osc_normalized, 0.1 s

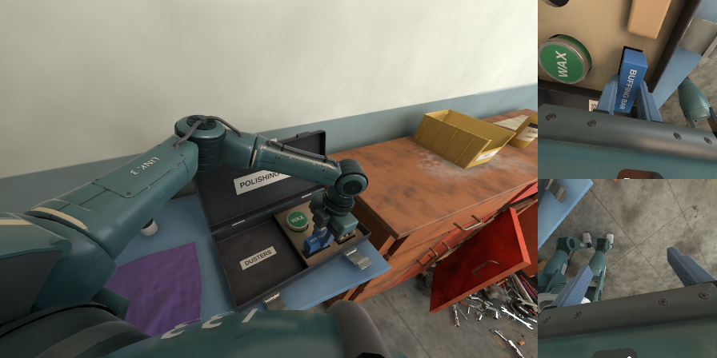R 334 -320 292, 0 0 -100, 26 -97 0, 110. L 429 -3 70, -10 9 -99, -67 -74 0, 27. Base. Head 20 41. Camera 108 29 537, 71 26 -66, 35 -94 0

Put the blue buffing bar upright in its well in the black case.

[0.000, 0.000, 0.000, 0.000, 0.000, 0.000, -1.00, -0.006, 0.006, -0.011, 0.000, 0.000, 0.000, 0.63, 0.000, 0.000, 0.000, 0.000, 0.000]
